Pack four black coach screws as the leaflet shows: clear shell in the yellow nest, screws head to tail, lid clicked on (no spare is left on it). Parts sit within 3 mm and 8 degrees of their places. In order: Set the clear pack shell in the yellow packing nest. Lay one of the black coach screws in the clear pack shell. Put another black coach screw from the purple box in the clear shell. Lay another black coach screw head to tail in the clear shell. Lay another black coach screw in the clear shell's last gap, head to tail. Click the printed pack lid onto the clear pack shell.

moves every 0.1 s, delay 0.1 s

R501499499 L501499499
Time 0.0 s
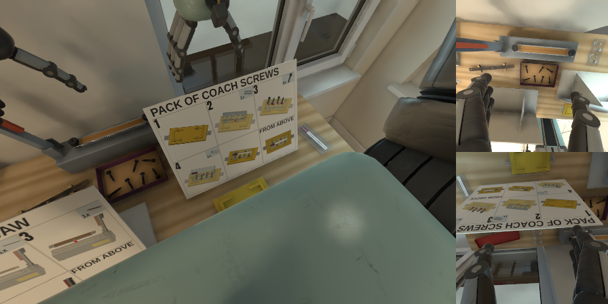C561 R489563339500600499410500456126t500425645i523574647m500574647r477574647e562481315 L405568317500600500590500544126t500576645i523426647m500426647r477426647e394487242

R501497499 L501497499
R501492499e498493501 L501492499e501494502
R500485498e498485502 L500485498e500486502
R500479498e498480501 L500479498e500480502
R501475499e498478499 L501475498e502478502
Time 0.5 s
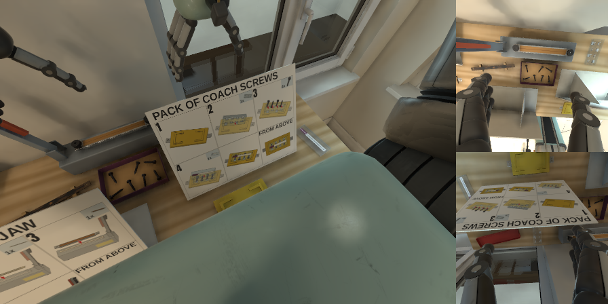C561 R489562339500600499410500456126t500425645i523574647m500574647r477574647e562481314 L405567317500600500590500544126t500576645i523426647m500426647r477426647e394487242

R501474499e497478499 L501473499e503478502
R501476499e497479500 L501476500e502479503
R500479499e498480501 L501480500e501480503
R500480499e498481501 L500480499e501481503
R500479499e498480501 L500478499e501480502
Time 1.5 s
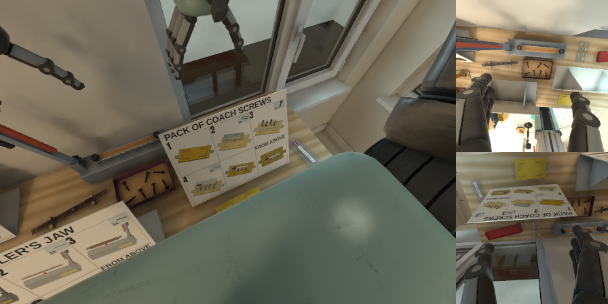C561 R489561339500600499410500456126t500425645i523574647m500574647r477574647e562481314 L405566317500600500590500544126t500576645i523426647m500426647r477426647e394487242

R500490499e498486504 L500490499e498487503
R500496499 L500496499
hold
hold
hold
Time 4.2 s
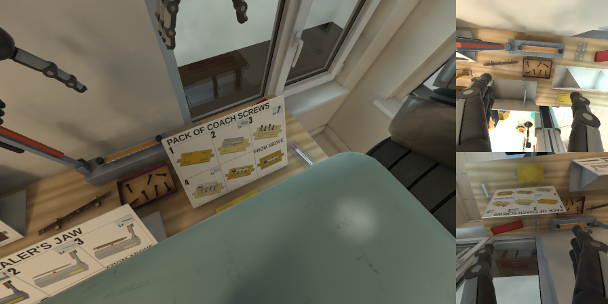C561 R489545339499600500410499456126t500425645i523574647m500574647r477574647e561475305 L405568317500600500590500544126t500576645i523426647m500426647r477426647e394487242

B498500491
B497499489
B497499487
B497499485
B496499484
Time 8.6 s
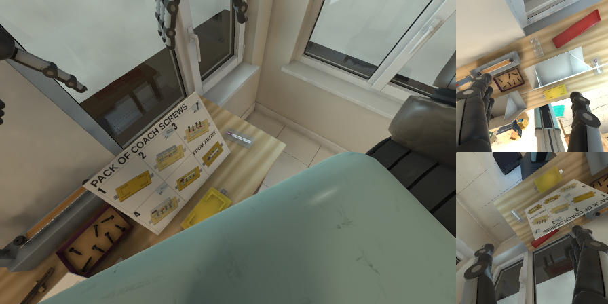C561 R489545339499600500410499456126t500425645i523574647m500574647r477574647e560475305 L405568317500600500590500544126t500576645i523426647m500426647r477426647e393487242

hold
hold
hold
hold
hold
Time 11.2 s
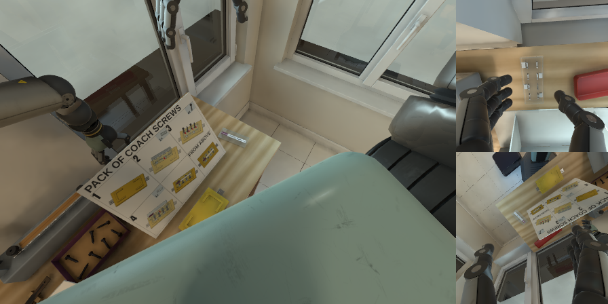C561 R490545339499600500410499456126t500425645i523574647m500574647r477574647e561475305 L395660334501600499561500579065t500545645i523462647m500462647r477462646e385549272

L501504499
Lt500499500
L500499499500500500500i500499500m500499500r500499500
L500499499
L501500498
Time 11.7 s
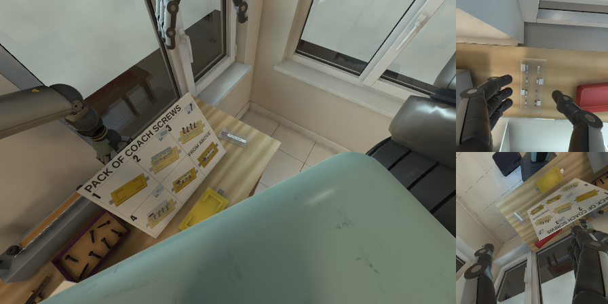C561 R490545339499600500410499456126t500425645i523574647m500574647r477574647e561475305 L395663334500600500557500582066t500543645i523459647m500459647r477459647e385550272

L504506496500499500500
L506513494500497500500
L505515495
L502513498
L501511500
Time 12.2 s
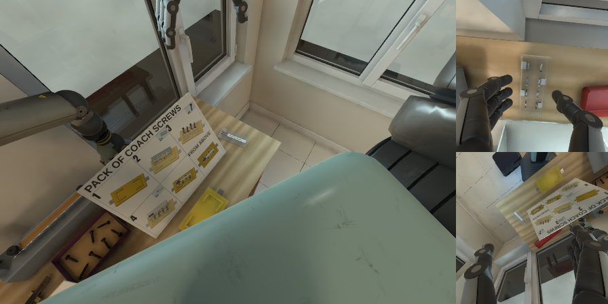C561 R490545339499600500410499456126t500425645i523574647m500574647r477574647e561475305 L397669333500600500555500584066t500543645i523459647m500459647r477459647e386555272

L501507500
hold
hold
hold
hold
hold
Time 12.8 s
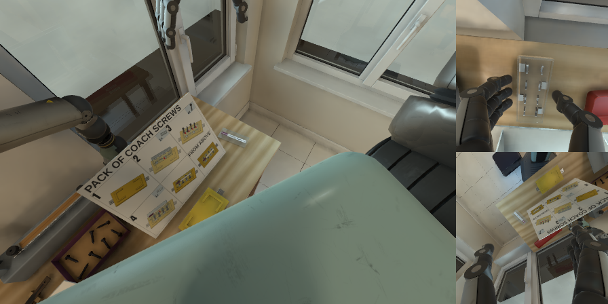C561 R490545339499600500410499456126t500425645i523574647m500574647r477574647e561475305 L397672333500600500555500583066t500543645i523459647m500459647r477459647e386556273

L501499498
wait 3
Lt500497500i500503500m500503500r500503500
Lt500495500i500505500m500505500r500505500
hold
Lt500495500i500505500m500505500r500505500
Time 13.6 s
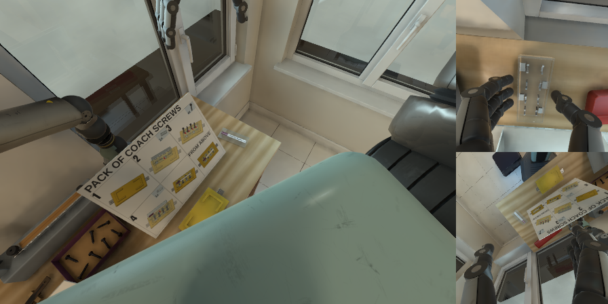C561 R490545339499600500410499456126t500425645i523574647m500574647r477574647e561475305 L397672332500600500555500583059t500540645i523463647m500463647r477463647e386556272

Lt500495500i500505500m500505500r500505500
Lt500495500i500505500m500505500r500505500
Lt500495500i500505500m500505500r500505500
L500498499t500498500i500505500m500505500r500505500
L500496499i500501500m500501500r500501500
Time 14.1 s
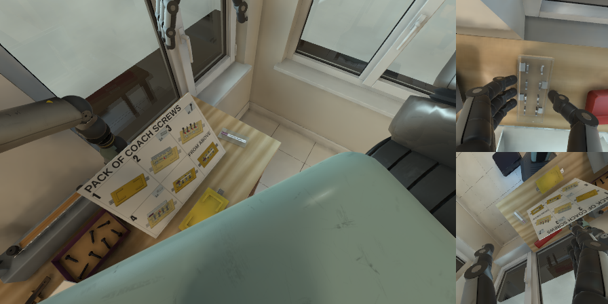C561 R490545339499600500410499456126t500425645i523574647m500574647r477574647e561475305 L397672332500600500555500583050t500536645i523468647m500468647r477468647e386556272

L501493499t500493498i500502499m500502499r500502499
L501486499t500487497i500504499m500504499r500504499
L501477498500499500500t500485497i500506499m500506499r500506499
L504460497500491499500i500507499m500507499r500507499
L507445495499482499500i500508499m500508499r500508499
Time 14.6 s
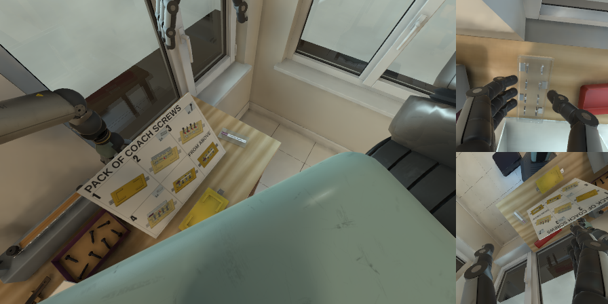C561 R490545339499600500410499456126t500425645i523574647m500574647r477574647e561475305 L398661332501600500550500587049t500534645i523468647m500468647r477468647e383549270

L509438494499479498500
L511438493499479498500
L511438493499481498500e497469491
L512438493498483498500e503459493
L514439491498484498500e507453492
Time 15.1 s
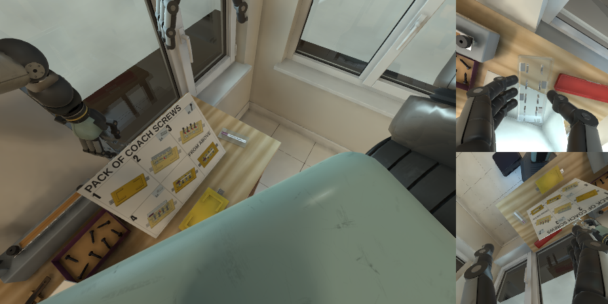C561 R490545339499600500410499456126t500425645i523574647m500574647r477574647e561475305 L403627329504600500516499599048t500535645i523469647m500468647r477468647e380531263

L517440490498483498500e509454490
L521442487498482498500e510456488
L525447484498482498500e511460487
L532457479498480498500e510466487
L540468473497477498500e506476487
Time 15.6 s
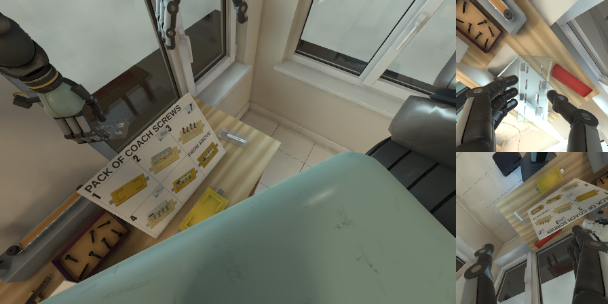C561 R490545339499600500410499456126t500425645i523574647m500574647r477574647e561475306 L416598322508600500481502598048t500535645i523469647m500468647r477468647e383508254

L545488468497476499500e501492494
L548506466497476499500e498504501
L547519467497478500500
L545528469498480500500
L542534471498481501500
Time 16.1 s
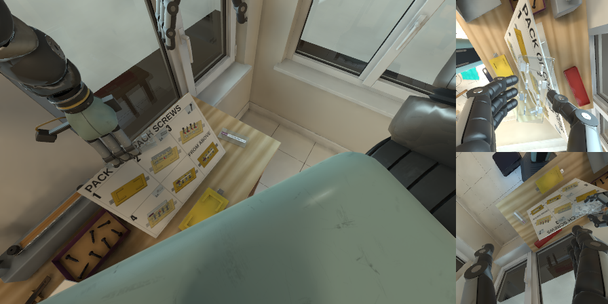C561 R489545339499600500410499456126t500425645i523574647m500574647r477574647e560475306 L441602305508600499442506581048t500535645i523469647m500468647r477468647e384509256

L540538472498481501500
L538542475499483501500e516521531
L536544477500486502500
L533546478500488502500
L532549479500491502500
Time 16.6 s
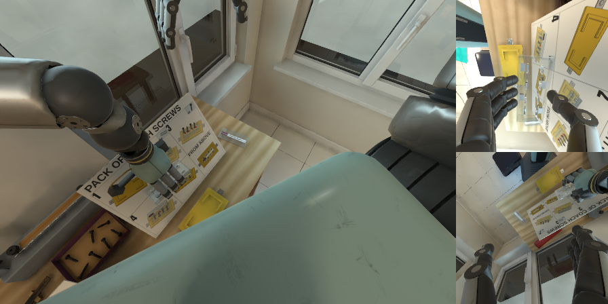C561 R489545339499600500410499456126t500425645i523574647m500574647r477574647e560475306 L461626291505600499420504560048t500535645i523469647m500468647r477468647e394522274

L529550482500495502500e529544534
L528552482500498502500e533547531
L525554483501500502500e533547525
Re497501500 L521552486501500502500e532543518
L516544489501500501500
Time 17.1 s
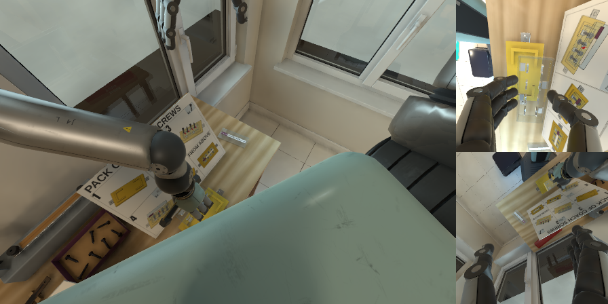C561 R489545339499600500410499456126t500425645i523574647m500574647r477574647e560475305 L476658282500600499417501556048t500535645i523469647m500468647r477468647e413547290

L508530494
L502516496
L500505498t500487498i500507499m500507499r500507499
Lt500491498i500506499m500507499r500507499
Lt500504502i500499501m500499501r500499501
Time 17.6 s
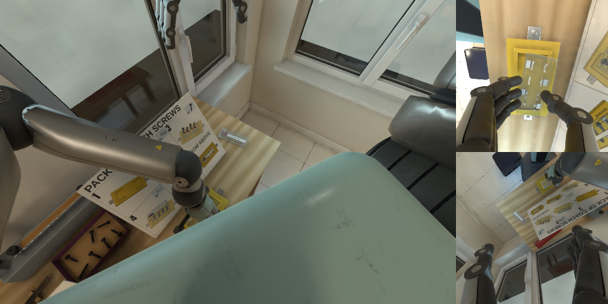C561 R489545339499600500410499456126t500425645i523574647m500574647r477574647e560475305 L478664281500600500417500556027t500521643i523477646m500477646r477476646e416554291

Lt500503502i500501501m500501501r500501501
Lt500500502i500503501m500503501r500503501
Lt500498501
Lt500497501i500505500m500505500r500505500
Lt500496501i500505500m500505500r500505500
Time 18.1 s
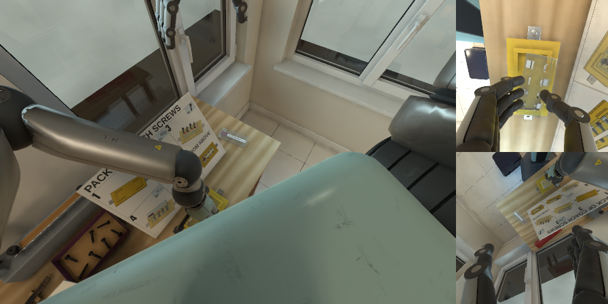C561 R489545339499600500410499456126t500425645i523574647m500574647r477574647e560475305 L478664281501600500417501556023t500521645i523480647m500480647r477480647e416554291

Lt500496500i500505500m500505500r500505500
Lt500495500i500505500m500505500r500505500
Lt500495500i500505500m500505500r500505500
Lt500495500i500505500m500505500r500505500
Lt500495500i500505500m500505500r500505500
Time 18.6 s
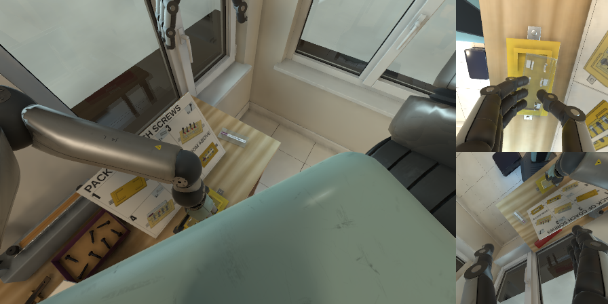C561 R489545339499600500410499456126t500425645i523574647m500574647r477574647e560475305 L478664281501600500417500556009t500515645i523488647m500488647r477488647e416554291

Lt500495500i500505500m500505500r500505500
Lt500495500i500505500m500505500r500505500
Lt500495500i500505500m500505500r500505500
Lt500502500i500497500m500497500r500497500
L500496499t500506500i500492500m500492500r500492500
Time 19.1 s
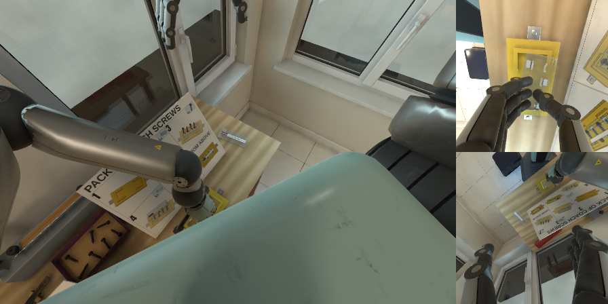C561 R489545339499600500410499456126t500425645i523574647m500574647r477574647e560475305 L478664281501600500417500556000t500510645i523493647m500493647r477493647e416554291

L500493498t500510500i500488500m500488500r500488500
L498493498500501500500t500512500i500488500m500488500r500488500
L497494497500503500500t500513500i500488500m500488500r500488500
L496495496500504500500t500513500i500488500m500488500r500488500
L496496496500504500500t500513500i500488500m500487500r500487500
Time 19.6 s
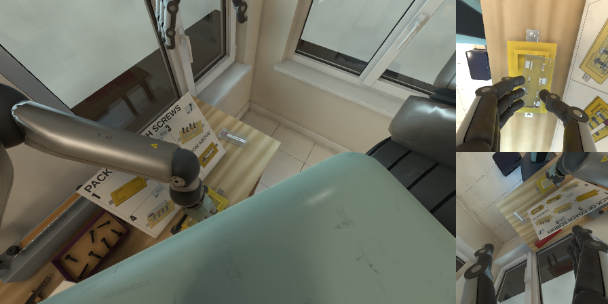C561 R489545339499600500410499456126t500425645i523574647m500574647r477574647e560475305 L477661280501600500419501559030t500525645i523476647m500477647r477476647e415551291

L496497497500504501500t500513500i500487500m500487500r500487500
L496497497500504501500t500513500i500487500m500487500r500488500
L497498497500504500500t500511500i500490500m500490500r500490500
L497498497500503500500
hold
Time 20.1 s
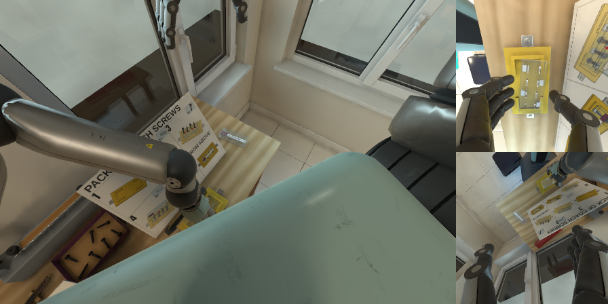C561 R489545339499600500410499456126t500425645i523574647m500574647r477574647e560475305 L475660279500600500424500565062t500540645i523461647m500460647r477461647e414550290

hold
Li500499500
hold
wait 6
L504506503
L508513507
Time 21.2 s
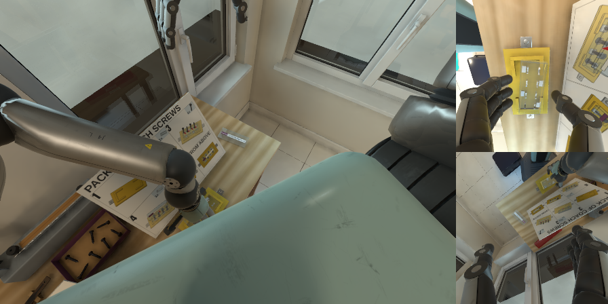C561 R489545339499600500410499456126t500425645i523574647m500574647r477574647e560475306 L476661280500600500424500565065t500542645i523459647m500459647r477459647e414551291

L506515505501500500500
L502513501
L500510499
L500507498
L500503498
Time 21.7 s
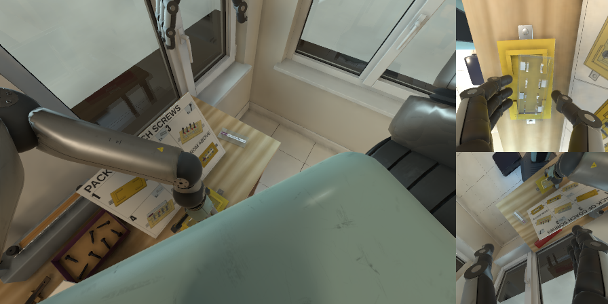C561 R489545339499600500410499456126t500425645i523574647m500574647r477574647e560475305 L477668281500600500424500565065t500542645i523459647m500459647r477459647e417556291

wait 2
Lt500497500i500503500m500503500r500503500
L499500499500501500500t500495500i500505500m500505500r500505500
hold
L500499499500500500500t500495500i500505500m500505500r500505500
Lt500495500i500505500m500505500r500505500
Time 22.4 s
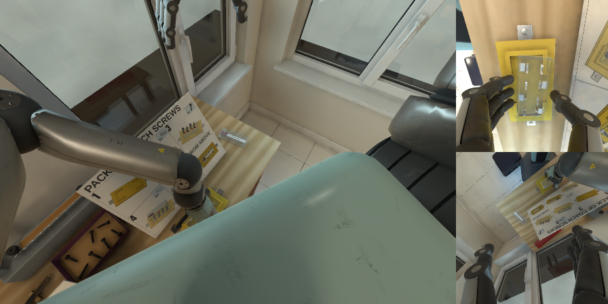C561 R489545339499600500410499456126t500425645i523574647m500574647r477574647e560475305 L477668281500600500425500566057t500539645i523463647m500463647r477463647e416556291

Lt500495500i500505500m500505500r500505500
Lt500495500i500505500m500505500r500505500
Lt500500499i500501500m500505500r500505500
L500498499t500496499i500501499m500502499r500502499
L500497499t500490498i500504499m500503499r500503499
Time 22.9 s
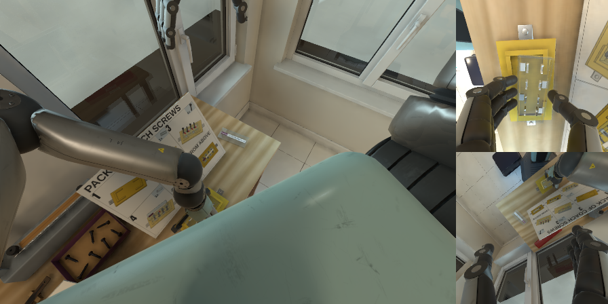C561 R489545339499600500410499456126t500425645i523574647m500574647r477574647e560475305 L477668282500600500424500566051t500537645i523468647m500468647r477469647e417556291

L499495499t500484497i500506499m500505499r500505499
L499494499i500506499m500506499
Li500507499m500507499r500507499
Li500508499
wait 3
L501499498500499500500
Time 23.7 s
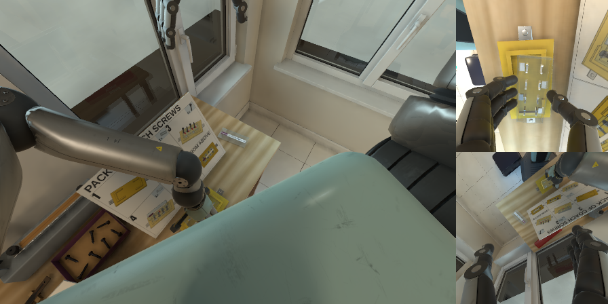C561 R489545339499600500410499456126t500425645i523574647m500574647r477574647e560475305 L477666282500600500424500565048t500534645i523468647m500468647r477468647e416555291

L502500497500496499500
L503502497500493499500
L503503497500492500500
L504503497500493500500
L503503498
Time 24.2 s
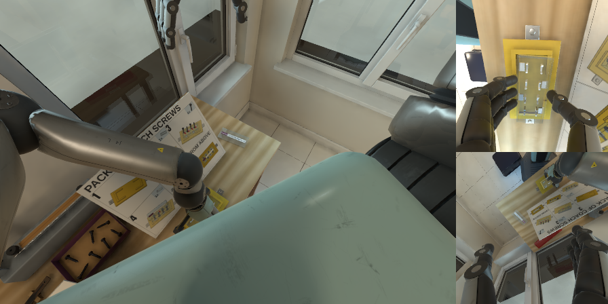C561 R489545339499600500410499456126t500425645i523574647m500574647r477574647e560475305 L478667281500600500418500558048t500534645i523468647m500468647r477468647e417557291

L501504498
L499505498
L500499499
hold
hold
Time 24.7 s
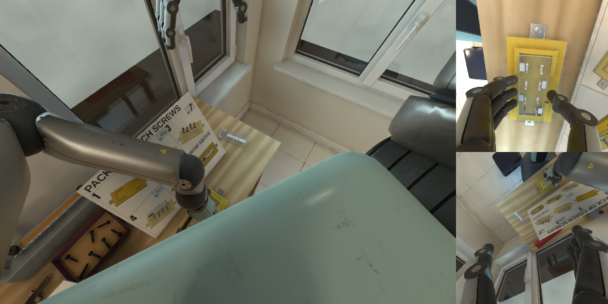C561 R489545339499600500410499456126t500425645i523574647m500574647r477574647e560475306 L479668281501600500417501556048t500534645i523468647m500468647r477468647e417558291

hold
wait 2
L499499498
L499498498501499500500
L498498499
L499500499
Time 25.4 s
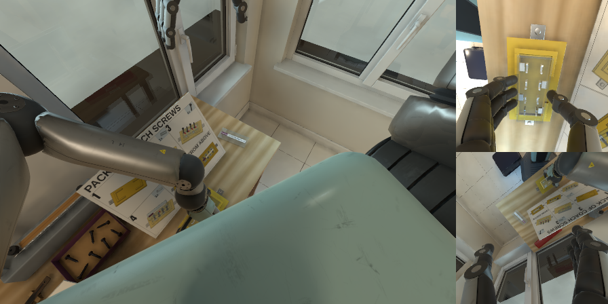C561 R489545339499600500410499456126t500425645i523574647m500574647r477574647e560475305 L479668280501600501417500555048t500534645i523468647m500468647r477468647e416558291

L499503499
L500505499
L500505499
hold
L500499499
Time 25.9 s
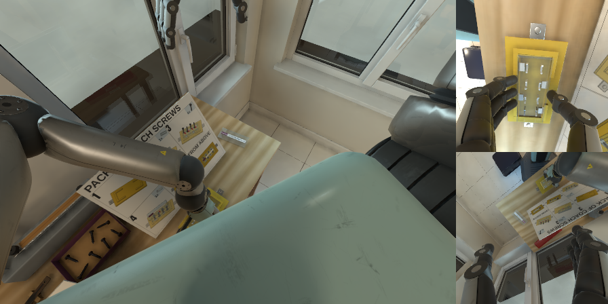C561 R489545339499600500410499456126t500425645i523574647m500574647r477574647e560475305 L478669281501600500417500555048t500534645i523468647m500468647r477468647e417559291

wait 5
Lt500488498i500507499
L499500498500501500500t500494499i500503499m500503499r500503499
Lt500501500i500499500m500499500r500499500
hold
L500499499500499500500t500501500i500499500m500499500r500499500
Lt500501500i500499500m500499500r500499500
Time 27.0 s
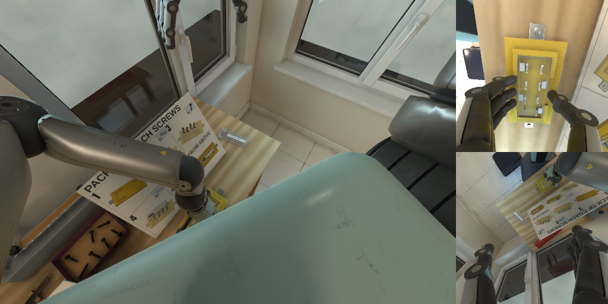C561 R489545339499600500410499456126t500425645i523574647m500574647r477574647e560475305 L478669280500600500417500556051t500536645i523467647m500467647r477467647e417559291

L500496499t500502500i500498500m500498500r500498500
L500492499t500506500i500495500m500495500r500494500
L500484499t500507500i500493500m500493500r500493500
L499476498t500505500
L498471496
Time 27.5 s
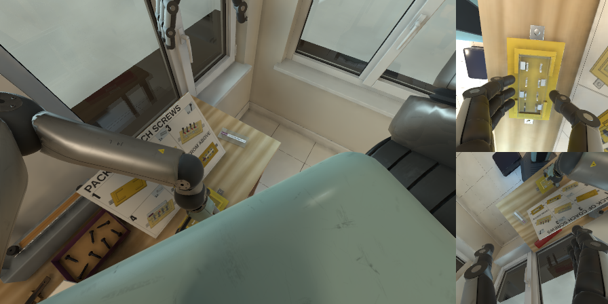C561 R489545339499600500410499456126t500425645i523574647m500574647r477574647e560475305 L478664280501600500417500555061t500541645i523461647m500461647r477461647e416555291

L497470494500500501500
L496475493
L496481493
L498489496
hold
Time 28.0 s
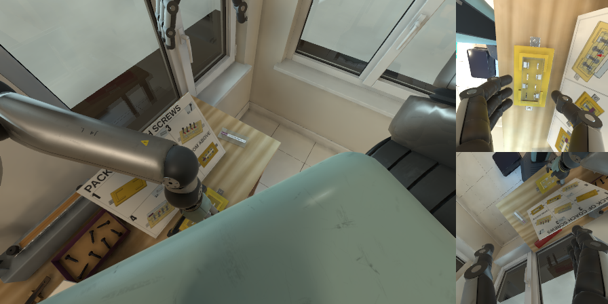C561 R489545339499600500410499456126t500425645i523574647m500574647r477574647e560475305 L477651278500600501417500555065t500542645i523459647m500459647r477459647e414546291

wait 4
L500500498
hold
hold
hold
Lt500502501i500496501m500498501r500496501
Lt500511502i500486501m500490502r500486501
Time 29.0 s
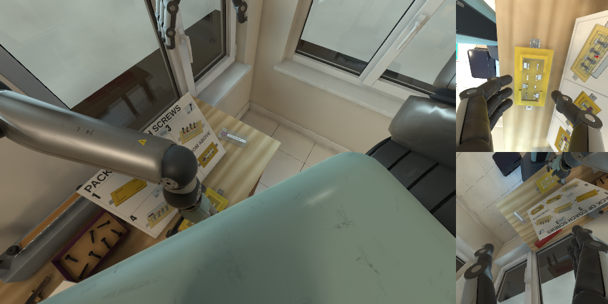C561 R489545339499600500410499456126t500425645i523574647m500574647r477574647e560475305 L477651278500600500417500555067t500543645i523457647m500458647r477457647e414547290

Lt500521503i500460496m500479502r500460496
Lt500529500i500449488m500472500r500450487
Lt500522499i500458485m500476498r500458485
Li500476487r500474486
Lt500509497i500487490r500486490
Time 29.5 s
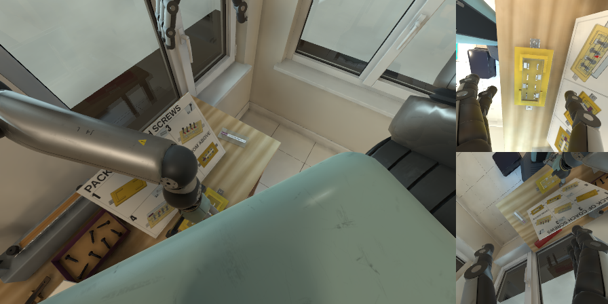C561 R489545339499600500410499456126t500425645i523574647m500574647r477574647e560475305 L477651278500600500417500555124t500570647i523406636m500428647r477405635e414547291

Lt500506498r500492494
Li500495496
L498497498499505500500t500494500m500503500
L494493498498513499500t500489500m500507500
L488484498497524497500t500488500m500510500e477483489
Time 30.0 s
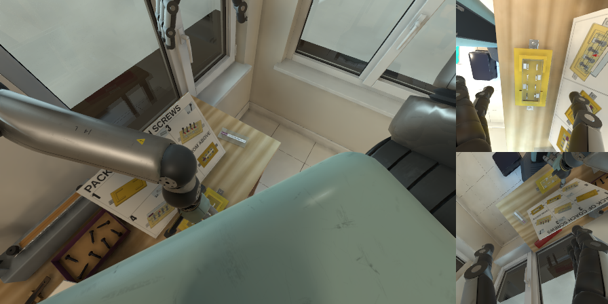C561 R489545339499600500410499456126t500425645i523574647m500574647r477574647e560475305 L476650278500600499422501563122t500569646i523397629m500430647r477397629e412545290

L480473496495534495500t500490499m500510499e466473481
L474463495495537494500t500493499m500510499e459466473
L469457495495536493500t500494500m500511500e456464465
L465456493494534492500t500495500m500511500e455466457
L462458492495533492500t500494500m500512500
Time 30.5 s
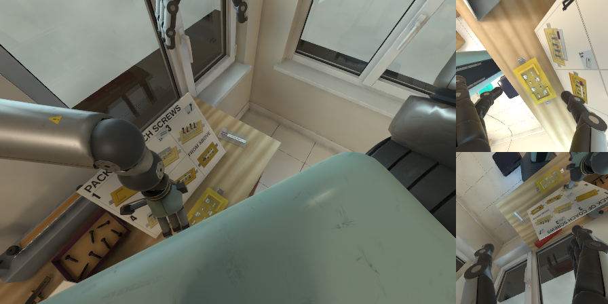C561 R489545339499600500410499456126t500425645i523574647m500574647r477574647e560475305 L459628275509599486484515598092t500558645i523397629m500448647r477397629e391528274

L457461491496533492500t500493500m500512498
L455469489496532492500t500493500m500512493
L451476487498533492500t500492500m500512489
L447483485499534492500t500492499m500511486
L447492483500533493500t500491496m500510490e479499453
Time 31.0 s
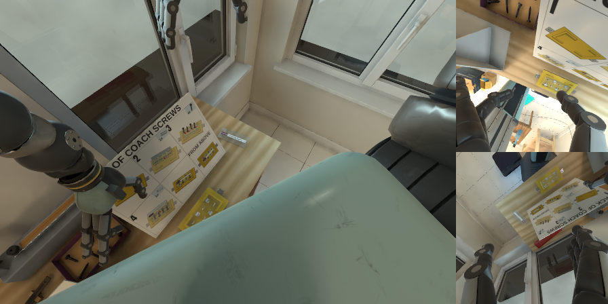C561 R489545339499600500410499456126t500425645i523574647m500574647r477574647e561475306 L435615269512597477542516590066t500549645i523397629m500465636r477397629e371519244

L446500483502532494500t500491492m500510494e485494454
L446510482504532495500t500491490m500510498e488498456
L450520482506532497500t500491487m500510499e487511461
L458532484507525500500t500490490m500511500e487522469
L467543487507512503500t500491493m500505500e488531477
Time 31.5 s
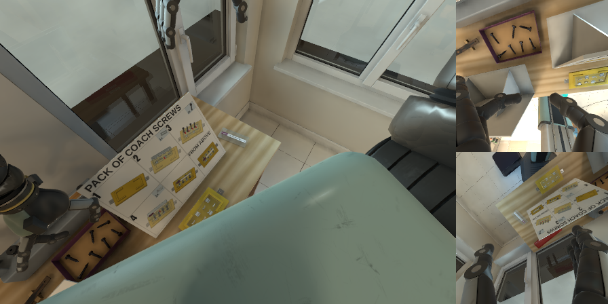C561 R489545339499600500410499456126t500425645i523574647m500574647r477574647e560475306 L408623261508598480584504554037t500534632i523397629m500480630r477397629e363524220

L477551489507504505500t500492497m500505500
L486555491507501506500t500493500m500504500
L493556494507500506500t500494501e494537498
L496556495508499506500t500492501e496541498
L497550495507499505500e497537495
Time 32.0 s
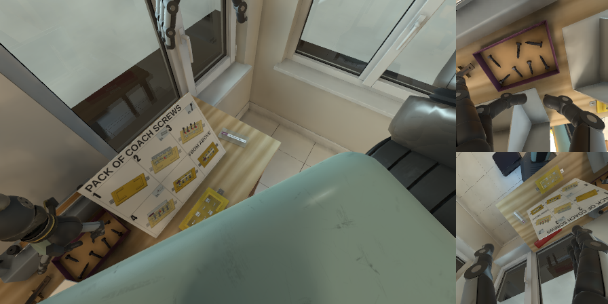C561 R489545339499600500410499456126t500425645i523574647m500574647r477574647e561475306 L399652256499600492586505551021t500524629i523397629m500486631r477397629e359543214

L498539496505500504500e499532495
L500527497t500496499e500525497
L501512499t500496499
L501503500
Lt500500499m500502499
